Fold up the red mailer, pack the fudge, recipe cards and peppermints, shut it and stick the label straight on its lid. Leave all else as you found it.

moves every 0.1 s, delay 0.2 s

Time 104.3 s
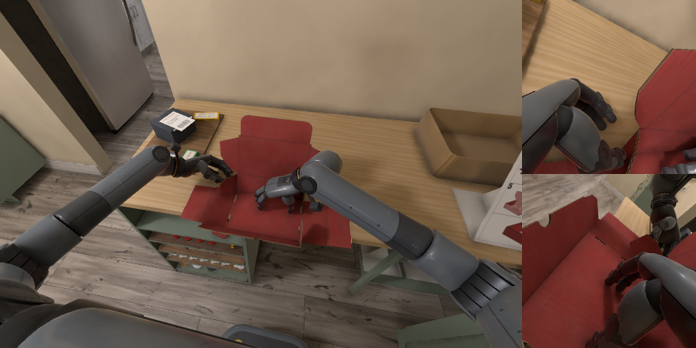C549 R512647340500600501403500523076t516501625i528592625m506595624r487541558e593598269 L473640366585542467481466408038t517483623i526428625m506428624r487460566e396595276 E512550

Rt500499499r500499503 L519502492499499498500t500498500i500501500m500501500
Rm500501500r500499503 L519503493500499496500t500495500i500502500
L517504495500498495500t500486499i500506499m500505499r500499498
Rr500500502 L513504498t501478497i499510498m500509498r500500497
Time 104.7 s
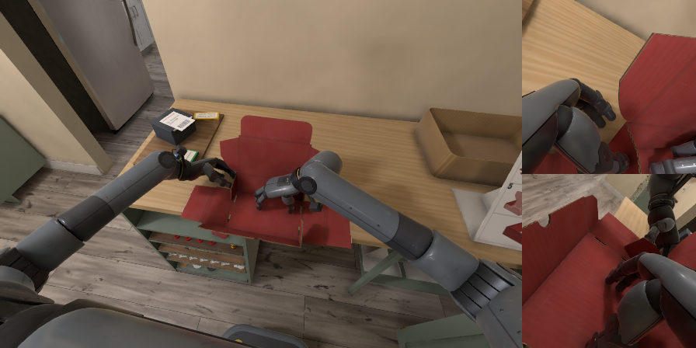C549 R512647340500600501403500523078t516500624i528595625m506595624r487541562e593598269 L480640362586539468481466408045t517487623i526425625m506425624r487460566e397598274 E512550

Rt501499500m500501501 L510503500501500499500t501476495i499511498m500511497
Ri500501499 L508503501502500499500i499509498r500500497
Rr500500501 L507503501502500499500t501487497i499511498m500508498r500500497
L506503500502500500500t501491498i499512497m500508498
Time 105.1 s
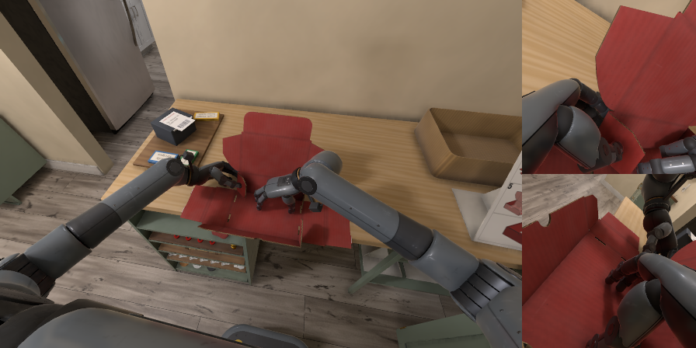C549 R512647340500600501403500523079t516499623i528595625m506595624r487541564e593598269 L485641361588536469481468407015t517466620i525434623m506435622r487460564e398600273 E512550

Rt501498500r500500501 L505502500502500500500t501492498i499511497m500508498r500500497
L504502500t501491497i499510497m500507498
Rr500500501 L504503500502500499500t501488496i499510498m500507499r500499498
L505503499504500499500t501487495r500499498
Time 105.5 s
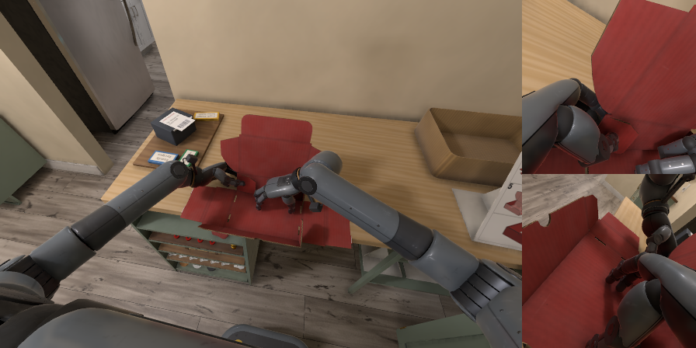C549 R512647340500600501403500523079t516499623i528596624m506594624r487541565e593598269 L487641361589536471481471406001t518460619i525442622m506442621r487460560e399601273 E512550

L505503497505500499500t502485494i499511497m500508498
L505503496506500499500t502482493i499513495m500509497r500499499
L506503496506501499500t502481493i499514495r500499499
Lt502480492i499515495m500510496
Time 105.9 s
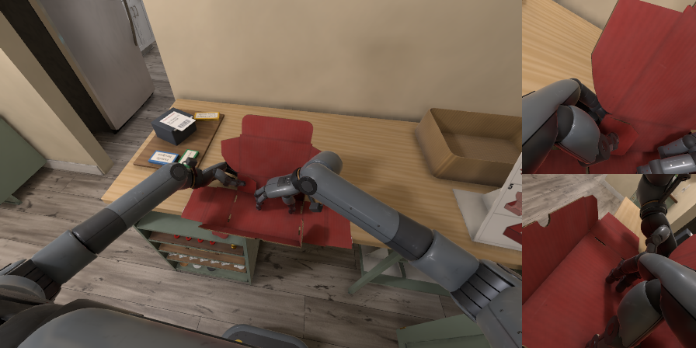C549 R512647340500600501403499523080t516498623i528596624m506594624r487541565e593598269 L487641361589536474481478404000t518460620i524442623m506444622r487459558e400602271 E512550

L506504497501501500500
L505504498
Lt501484493i499512495m500509496r500499499
L503504499497501501500t500491497i499508497m500505498
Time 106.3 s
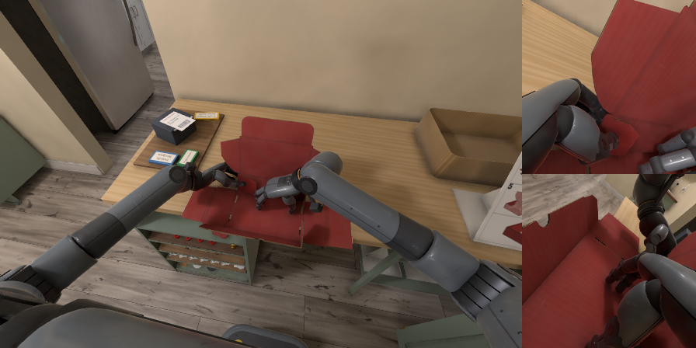C549 R512647340500600501403499523080t517497623i528596624m506593624r487541565e593598268 L487641361590537476481483403000t518460621i524443624m506444622r487458557e400603270 E512550

L502503500495501502500t500495499i500505498m500503499
L500503500495501503500t500498499i500502499m500501499r500501500
L499503501495501503500t500499499i500499500m500500499r500501501
L497503502495500503500t500500499i500499500m500499499
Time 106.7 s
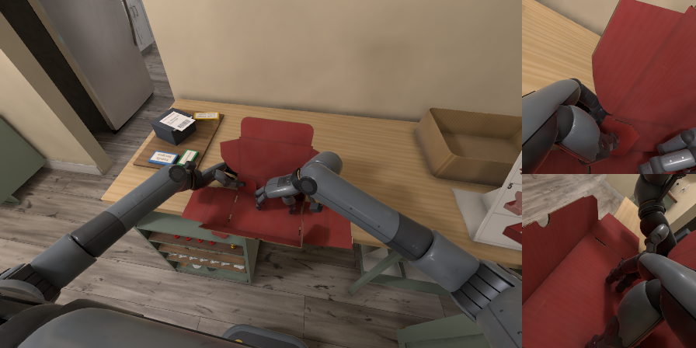C549 R512647340500600501403499523080t517498623i528596624m506593624r487541565e593598269 L487641361589538474480479404001t517461621i524443624m506444623r486457556e399602271 E512550

L495502503495500502500
L492500504496500501500t500501500i500499500
L488499505497500501500t500503500i500497500m500498500
R502511499 L485499506496500501500t500512501i501489500m500490501r500501504
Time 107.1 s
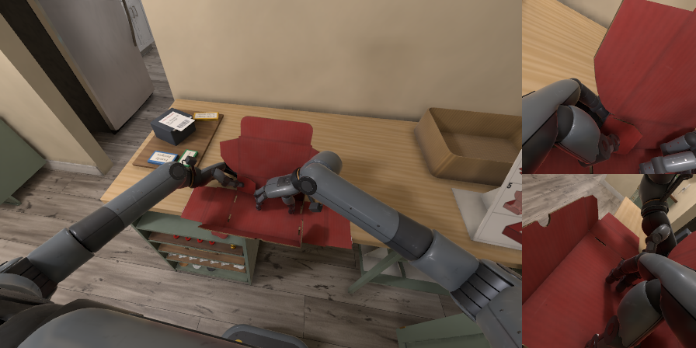C549 R512647340500600501403500523080t517498623i528596624m506594624r487541565e593598269 L485642361587538470480472406005t517463621i525440624m506441623r487458557e398600273 E512550

L484499508496500502500t500509502i501493500m500493501r500501505
L479497511499501503500t500512502i501492500m500490501r500502506
R504511499 L473496512501502504500t499500501i500502500m500501501r500501507e493489506
L470496505505501504500t500495501i499509500m500508501e489488496
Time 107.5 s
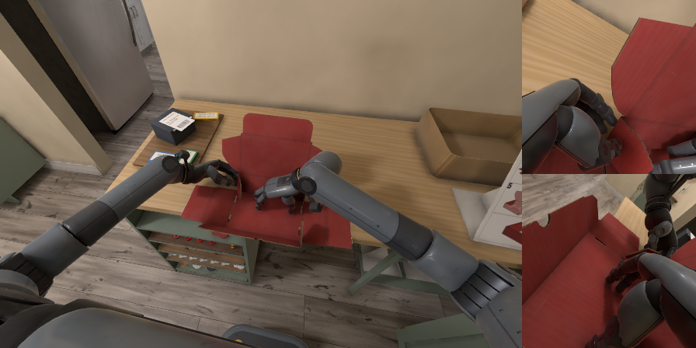C549 R512647340500600501403499523080t517498623i528596624m506593624r487541565e593598269 L478641363586539469481467407023t517472622i525432624m506434623r487459561e396597275 E512550

R503511499 L470496495510499504500t500490501m500511501r500500503
L471496481514498503500t500497500i500501500m500500499
L473497472517497502500t501488497i500503499m500504498r500500498
L475499467517497502500t500497500i500504500m500505500r500499500
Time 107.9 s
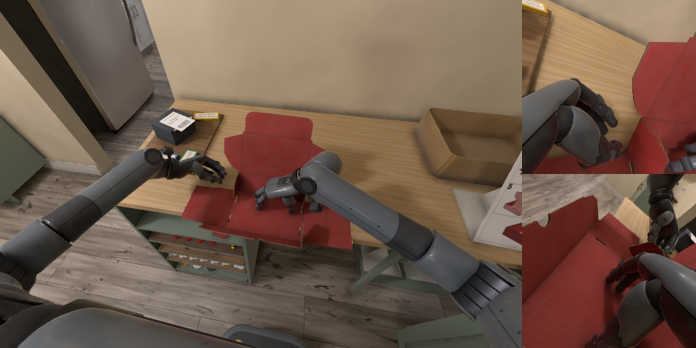C549 R512648340500600501403499523080t517498623i528596624m506593624r487541565e593598268 L463639362584549476484480403011t517468624i525439624m506440625r487460567e390593267 E512550

L477500464516498502500i500503501m500503501r500500501
L481503462514500503500t499500501i500503501m500503501r500500501
L486505460512502505500t500497500i500505500m500505500
L487505459511504506500t500495500i499506500m500505500
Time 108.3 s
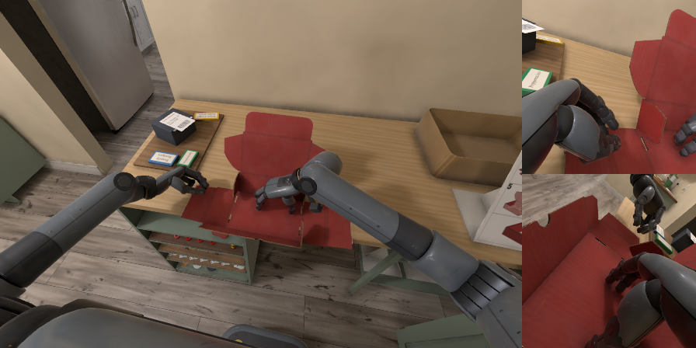C549 R512648340500600501403499523080t517498623i528596624m506593624r487541565e593598269 L454638349583555490487502401006t517464624i525441625m506443625r487459567e386592244 E512550

L488506459510504506500i499506500m500505500
L492508463508503505500t500496500
L496510467505502503500t501490496i499507497m500506497r500500499
L501513473503502501500t503478490i499513494m500511494r500500497e509498476
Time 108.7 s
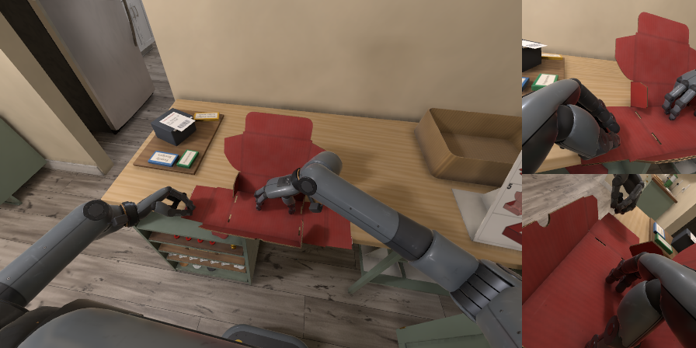C549 R512648340500600501403499523080t517498623i528596624m506593624r487541565e593598269 L447641330577564497482517403000t517460624i524447625m506448625r487460567e389590224 E512550

L504514480t503477490i499513494m500511494e507499485
L503510490t502484494i499510496m500507497r500500497e504500492
L501504498499500500500t501493497i500505498m500502499r500500497e501500498
Lt500500499i500502500m500499501r500500497
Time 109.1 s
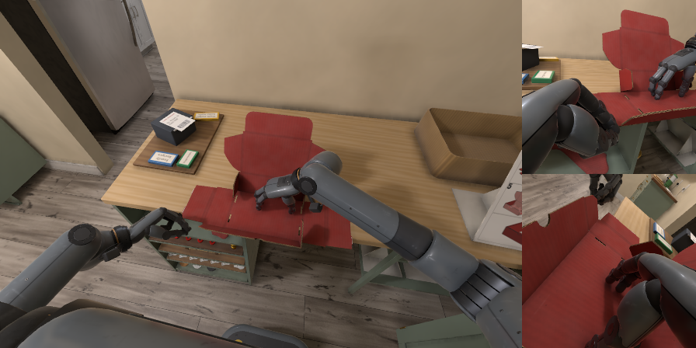C549 R512648340500600501403499523080t517498623i528596624m506593624r487541565e593598269 L448646319576565499480521404000t517456623i524448625m506452623r487460564e392589216 E512550

Lr500500497
Li500502499m500499500
Lr500499499
hold
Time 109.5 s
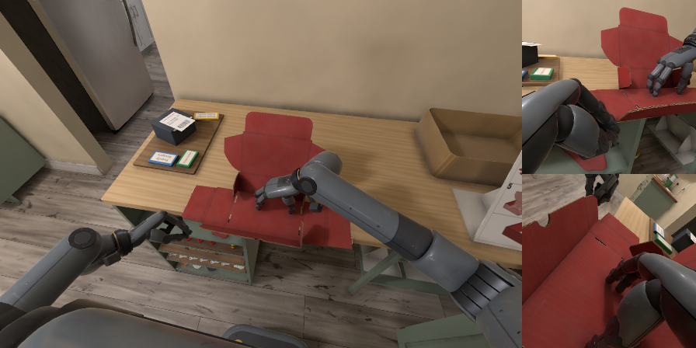C549 R512648340500600501403499523080t517498623i528596624m506593624r487541565e593598269 L448646319576565499480521404000t516459622i524448625m506450624r487460560e392589216 E512550

L501501501r500499501
Lr500500501
Lt500498500
L500500501
Lm500501500
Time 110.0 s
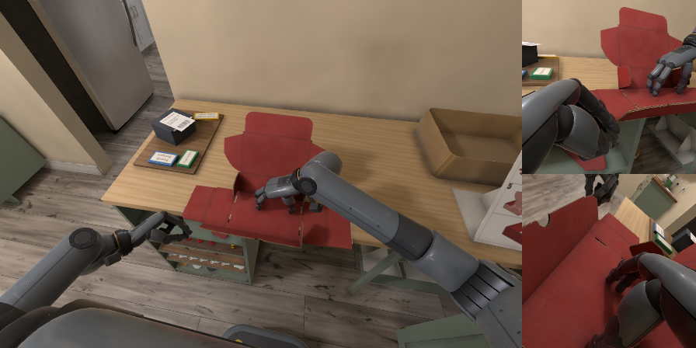C549 R512648340500600501403499523080t517498623i528596624m506593624r487541565e593598269 L448646319576565499480521404000t516459623i524448625m506450624r487459561e392589216 E512550

L508500499
L520499496
L525498495m500499500r500500501
L521497499t500501500i500499500m500497500r500501503
L514496503t500506500i501494500m500492500r500501505
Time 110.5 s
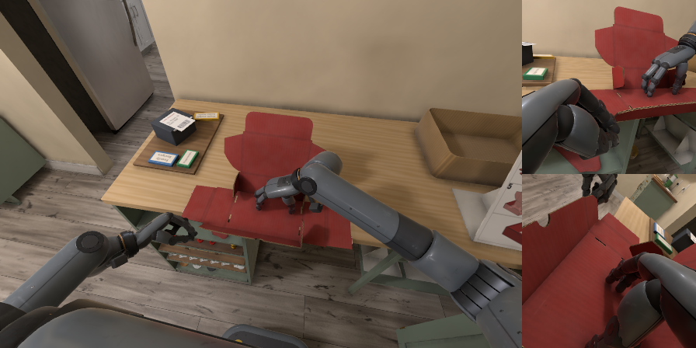C549 R512648340500600501403499523080t517498623i528596624m506593624r487541565e593598269 L456645317576565498480521404000t516459623i524447625m506450624r487459561e392588215 E512550

L508495507t500508501i501491501m500492501r500501505
L504495509i501493500
L503496510t500506500i501491500m500494500
L503496509t500504500i501493499m500495500
